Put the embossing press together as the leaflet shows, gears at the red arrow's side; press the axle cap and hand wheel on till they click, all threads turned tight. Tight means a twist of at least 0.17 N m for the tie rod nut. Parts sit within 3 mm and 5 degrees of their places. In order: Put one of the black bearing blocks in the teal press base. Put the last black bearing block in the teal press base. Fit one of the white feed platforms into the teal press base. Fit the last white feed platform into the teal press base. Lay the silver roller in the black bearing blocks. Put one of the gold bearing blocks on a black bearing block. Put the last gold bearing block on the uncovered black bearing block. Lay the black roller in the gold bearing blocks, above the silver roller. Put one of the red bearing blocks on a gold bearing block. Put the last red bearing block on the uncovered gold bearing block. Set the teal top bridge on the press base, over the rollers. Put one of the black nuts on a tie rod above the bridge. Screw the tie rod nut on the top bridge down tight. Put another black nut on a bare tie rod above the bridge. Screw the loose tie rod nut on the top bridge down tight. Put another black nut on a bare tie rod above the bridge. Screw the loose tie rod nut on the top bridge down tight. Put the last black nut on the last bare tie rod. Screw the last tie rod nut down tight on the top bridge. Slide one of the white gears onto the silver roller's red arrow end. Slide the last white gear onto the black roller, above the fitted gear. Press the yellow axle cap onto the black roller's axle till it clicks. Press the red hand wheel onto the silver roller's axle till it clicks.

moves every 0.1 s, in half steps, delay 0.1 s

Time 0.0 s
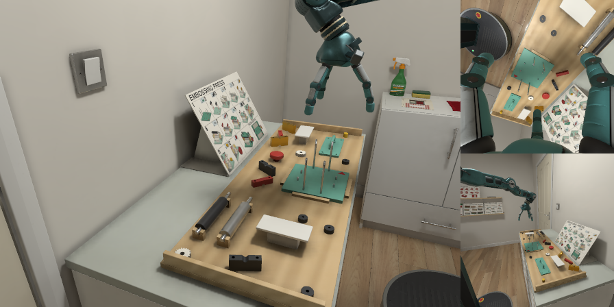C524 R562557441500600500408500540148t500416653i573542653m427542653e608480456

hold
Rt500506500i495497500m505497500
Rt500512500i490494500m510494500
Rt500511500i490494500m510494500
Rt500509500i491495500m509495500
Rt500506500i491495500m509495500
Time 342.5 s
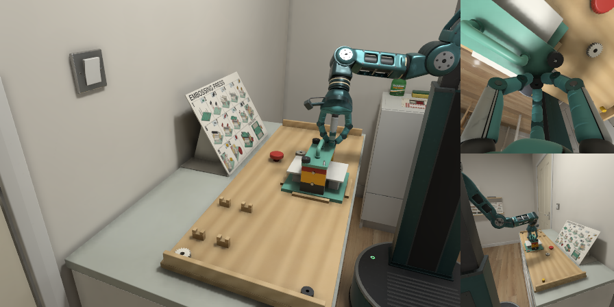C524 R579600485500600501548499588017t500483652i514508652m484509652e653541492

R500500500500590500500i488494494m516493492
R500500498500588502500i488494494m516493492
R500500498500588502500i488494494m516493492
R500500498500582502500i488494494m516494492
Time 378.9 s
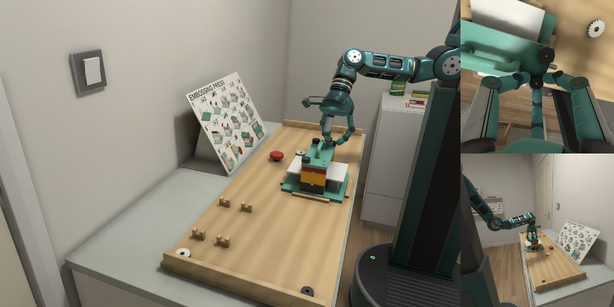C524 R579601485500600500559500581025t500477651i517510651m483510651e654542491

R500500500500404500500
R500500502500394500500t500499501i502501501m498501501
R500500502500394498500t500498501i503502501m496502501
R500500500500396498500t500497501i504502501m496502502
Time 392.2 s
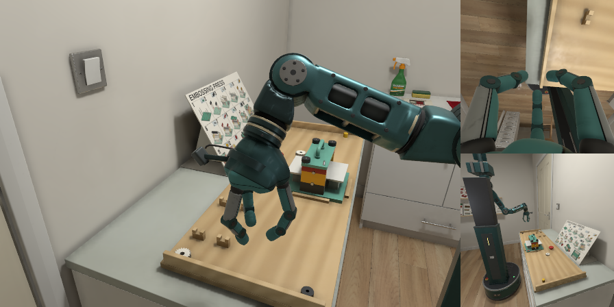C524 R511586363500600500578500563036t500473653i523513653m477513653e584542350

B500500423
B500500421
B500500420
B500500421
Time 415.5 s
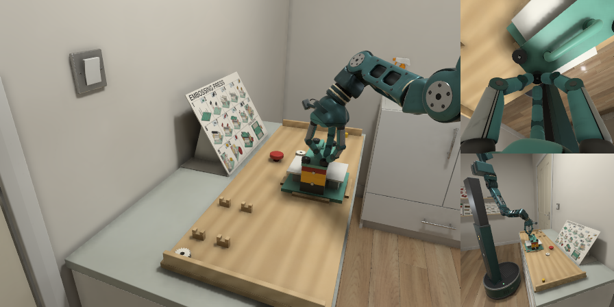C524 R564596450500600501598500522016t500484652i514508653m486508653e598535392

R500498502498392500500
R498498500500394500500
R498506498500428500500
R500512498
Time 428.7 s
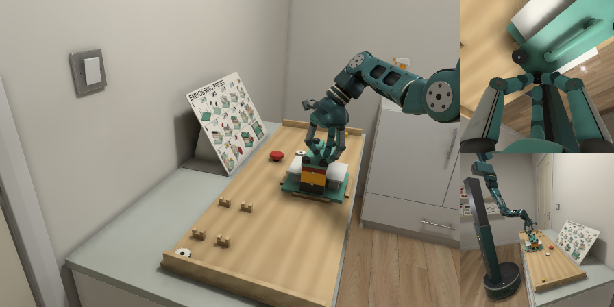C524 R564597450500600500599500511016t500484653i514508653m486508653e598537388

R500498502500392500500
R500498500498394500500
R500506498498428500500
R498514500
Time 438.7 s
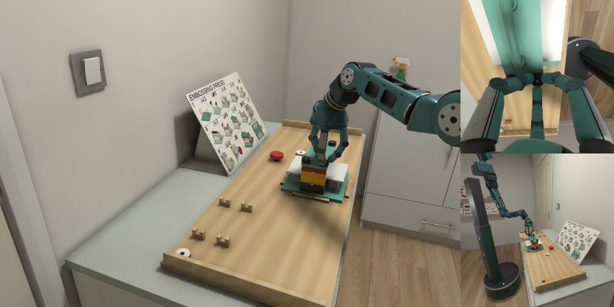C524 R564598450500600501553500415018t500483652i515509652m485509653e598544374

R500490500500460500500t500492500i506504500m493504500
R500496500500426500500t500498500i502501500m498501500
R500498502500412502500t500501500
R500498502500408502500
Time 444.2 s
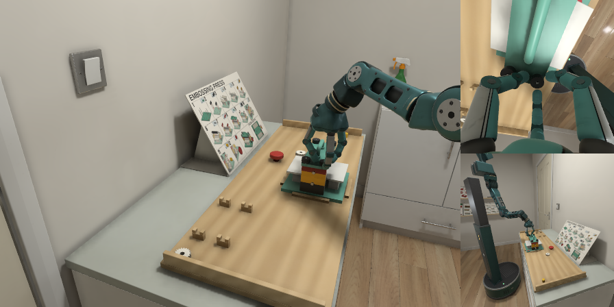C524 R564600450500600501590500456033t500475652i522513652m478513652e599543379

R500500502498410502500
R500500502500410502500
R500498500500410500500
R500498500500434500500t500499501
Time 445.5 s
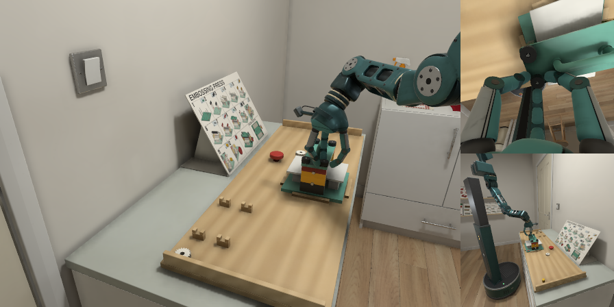C524 R564600450499600500593501535026t500480653i519511653m481511653e597534393

Rt500504498i495497497m505497497
Rt500510496i488493493m513493493
R500502498500500500500t500515493i482489488m519489489
Rt500515493i481489489m519489489
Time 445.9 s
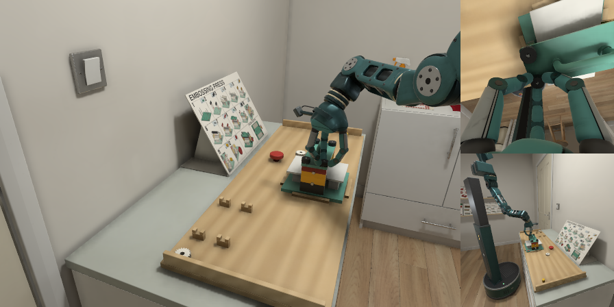C524 R564600450500600500593500536018t500484652i515509653m484509653e597534393

R500500500500518500500t500515492i481489488m519489488
R500500500500548500500
R500500500500568500500
R500500500502572500500t500516492i480488488m520488488
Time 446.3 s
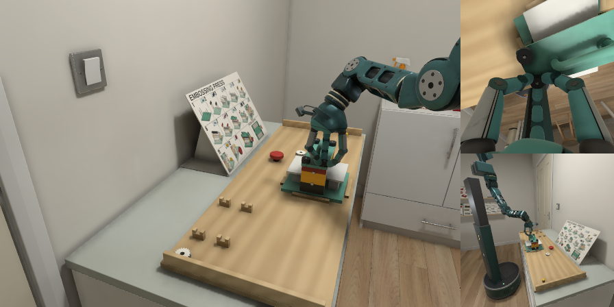C524 R564600450500600500599500512017t500484652i515509652m485509652e599538388

R500500498502572500500t500517492i479488487m521488487
R500500500500572500500t500517491i479487486
R500500500500572500500
R500500498500572500500
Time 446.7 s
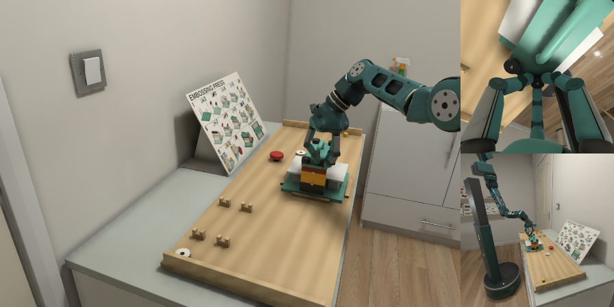C524 R564600450500600500591500459017t500484652i515509652m485509652e599542379

R500500498500572500500
R502500498500574498500
R502498498502554498500
R502498498502524500500
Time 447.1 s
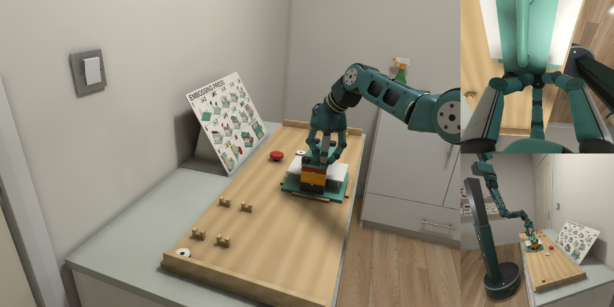C524 R564600450500600500558500419016t500485652i515509652m486508652e598544374

R502498498500508500500i478486486
hold
hold
Rt500516492i478487486m519489488
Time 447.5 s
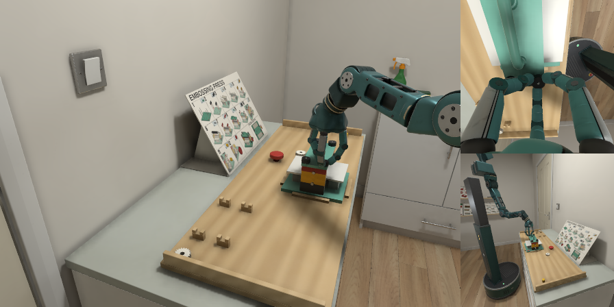C524 R564600450500600501553501415017t500485652i516509653m486508652e598545374

Rt500508496i489493494m509495495
Rt500499500i499500500m500500501
Ri501500500m499500500
Rt500498500i501501500m499501500
Rt500499499i502501499m498501499
Rt500498499i503501499m497501499
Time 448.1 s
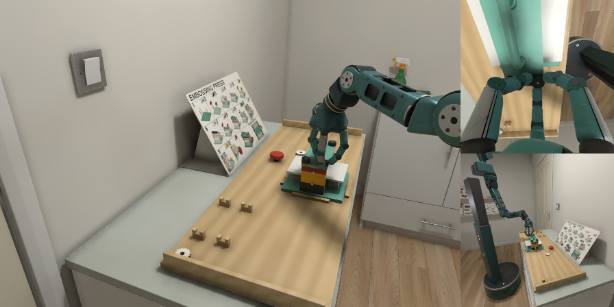C524 R564600450500600501553501415022t500481652i518510653m484509652e598545374

Rt500493500i505503500m494503500
Rt500492500i504502500
R500500500t500495501
hold
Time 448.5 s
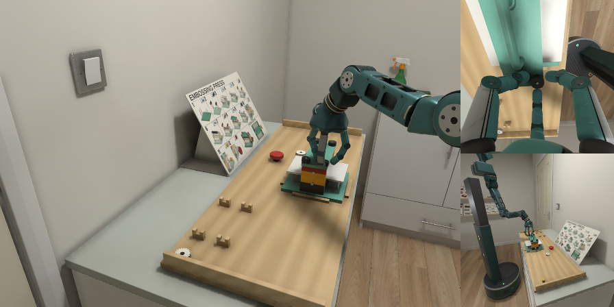C524 R564600450500600501553501415033t500475652i522512652m479512652e598545374

R500500500500476500500
R500500500498438500500
R502500500498416500500
R500500502500410502500
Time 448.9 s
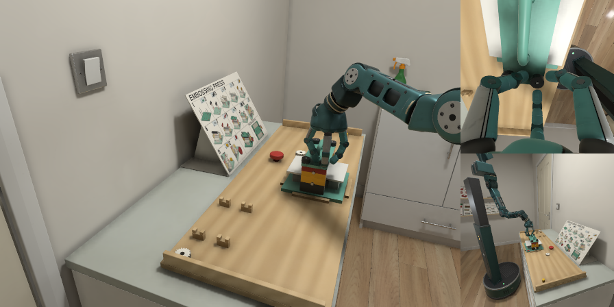C524 R564600450501600500581500441034t500474653i522513652m478513652e599543377

R500500500500410502500
R500500500500410500500
R500500502500410500500
R500500502500410500500
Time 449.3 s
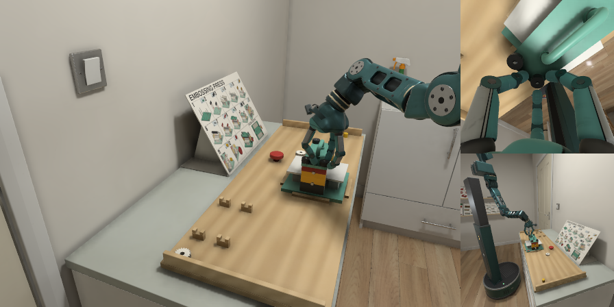C524 R564600450500600500600500507034t500474653i522513652m478513652e599538387

R500498500500434500500
R500498500498472502500
hold
R498500500500500500500
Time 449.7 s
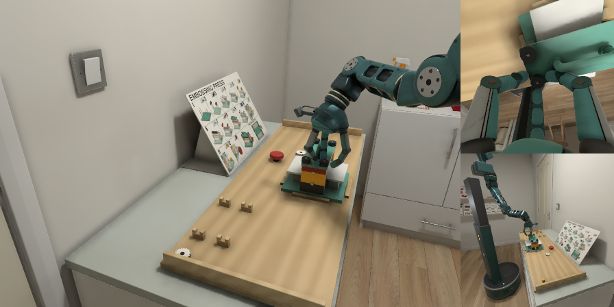C524 R564600450499600500593501536034t500474653i522513652m478513652e597534393

Rt500501500
Rt500506500i495497500m505497500
Rt500511500i491495500m509495500
Rt500508497i490494496m510494496
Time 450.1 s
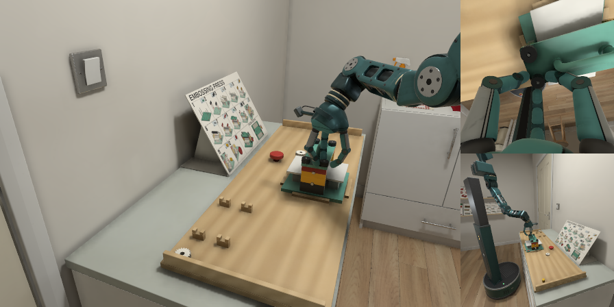C524 R564600450499600500593501536029t500478653i520511652m480512653e597534393

Rt500518491i478487487m523487487
Rt500522487i472484480m527484480
Rt500516492i479488487m521488487
R502498500500518500500t500517492i478487486m523487486
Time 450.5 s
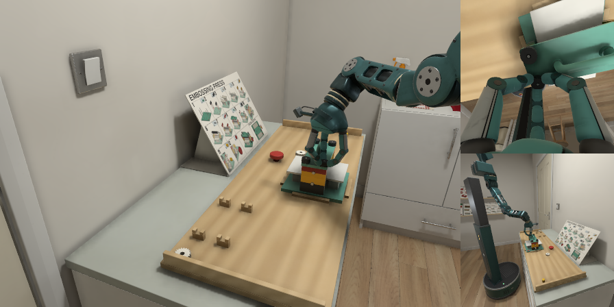C524 R564601450499600500593501536016t500484651i515508651m485509651e597534393

R502498500500548500500t500517491i477487485m524486485
R502498498500568500500
R502498498500574500500t500520489i474485482m528484481
R498498498502574500500t500523486i472484480m529483478
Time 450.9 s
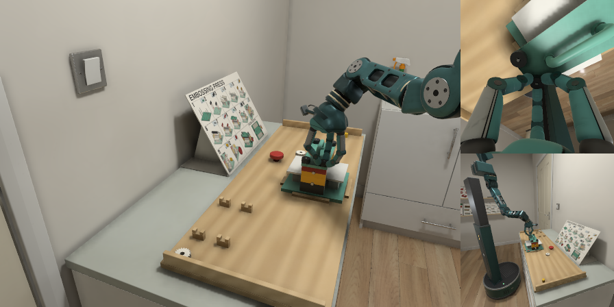C524 R564601450500600499600500499016t500483652i514508651m486508651e599538388

R496498500502574498500t500528483i470483477m530482476
R500500502502574498500t500526484i469482476m529483477
R502500502502574500500t500524485m528484478
R504500500500576500500t500523486
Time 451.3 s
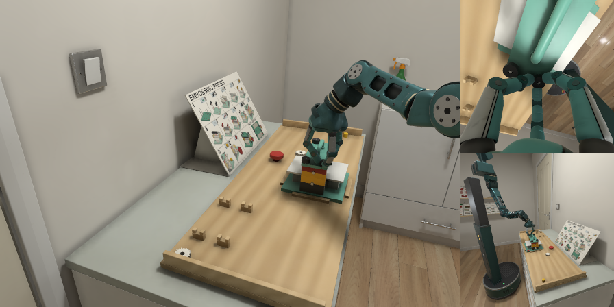C524 R564600451500600501581500442016t500486650i514508651m484509651e599543377

R502500496500576500500
R498500498502556500500m533481475
R498500502502526500500t500526484
Ri468481475m530482476
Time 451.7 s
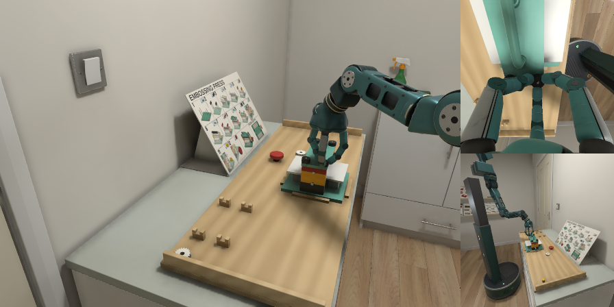C524 R564600450499600501554501416016t500485651i515509651m487508651e598544374

Rt500523485i468481475m529483477
Rt500521487i469482477m528484479
Rt500511495i484490491m514492492
Rt500499500i500500501m501500500
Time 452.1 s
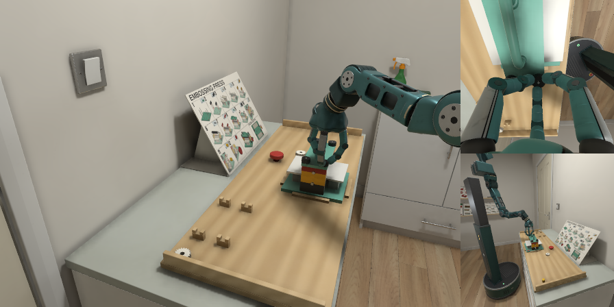C524 R563600450499600501554501416015t500486650i516509652m487508651e598544374

Rt500494503i501501500m499500500
Rt500494502i503502500m497502501
Rt500494502m497502501
Rt500493502i504502500m496502501
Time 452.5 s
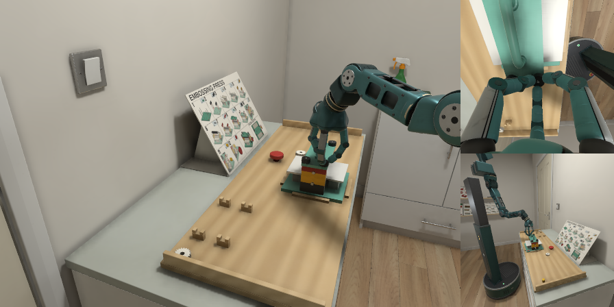C524 R564599451499600501553501415017t500485650i517510651m486508650e598544374

Rt500490502i504503501m492505502
Rt500491502m491505503
Rt500494502m492504502
Rt500498501m497502501
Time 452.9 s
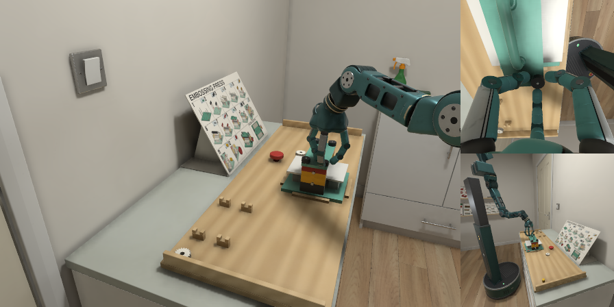C524 R564600451500600501553501415033t500475652i521512652m478513652e598545374

R500500498500478500500m500500499
R500500498498444500500m501499500
R502500500500424500500
R500500502500420500500
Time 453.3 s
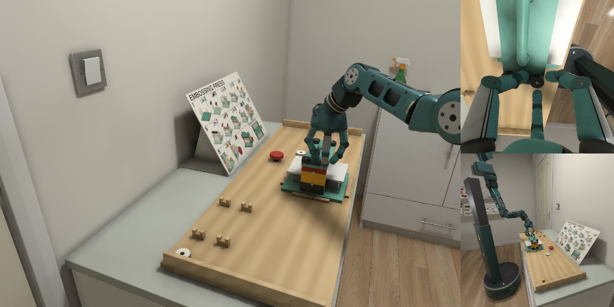C524 R564600450500600500579500439034t500475653i521512652m478513652e599544377

R500500500500440500500
R500498502500472500500
hold
hold
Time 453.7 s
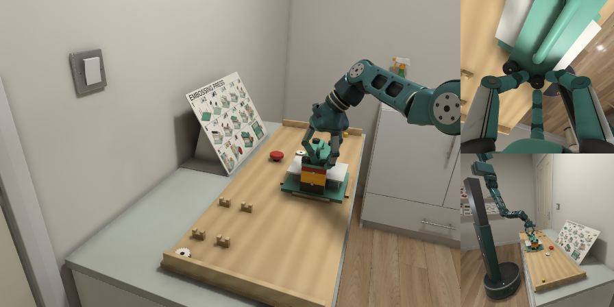C524 R564600450500600500593500463033t500475653i521512652m478513653e599542380

Rt500501500m501500500
R500500500t500506500i495497500m506497500
Rt500508500i494496500m507496500
Rt500508497i490494496m511494495
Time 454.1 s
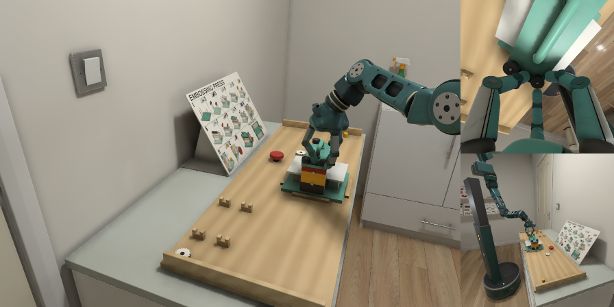C524 R564600450500600500593500463028t500478653i520511652m480511653e599542380

Rt500502500i499499500m502499500
Rt500503499i497498499m504498499
Rt500514494i484490491m516491491
Rt500524487i471483480m529483480
Rt500527483i467481474m533481474
R500500498500522500500t500525485i469482476m531482476
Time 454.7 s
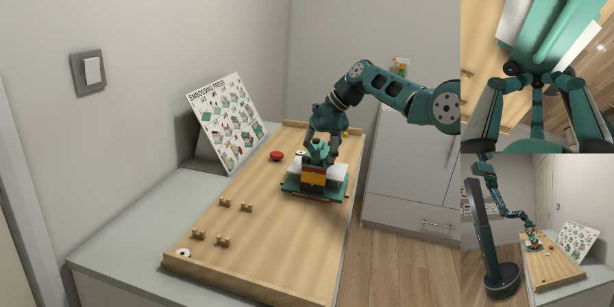C524 R564600450500600500593500462017t500484651i515508651m485508652e599542380

R502498498500556500500t500524486i471483478m531482477
R500498498500576500500t500523487m530483478
R500498496500582500500t500522487i472484479
R498498498502562500500
